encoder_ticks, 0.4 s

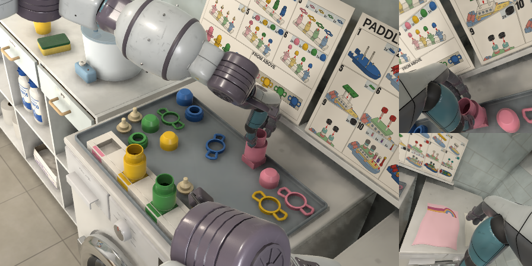R joints 104 65 -72 103 -113 72 -142, 770 -378 304, 1 0 -100, 100 0 1, 119, tips 21 -14 152, 30 130 154, 6 130 154. L joints 108 26 -101 67 -127 74 -89, 954 194 97, 1 0 -100, -77 -64 -1, 32, tips 22 -33 153, 34 -85 154, 9 -85 154. Torso joints 491. Camera 531 -653 912, 23 71 -66, 96 -26 6
3236,2789,1234,3217,765,2872,434,119,21,-14,152,30,130,154,6,130,154,3277,2346,900,2809,606,2889,1032,32,22,-33,153,34,-85,154,9,-85,154,491

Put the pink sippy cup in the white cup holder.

3237,2789,1234,3219,764,2873,436,119,21,-14,152,30,130,154,6,130,155,3312,2411,904,2932,610,2941,1061,17,23,-45,150,33,-77,152,9,-78,152,491
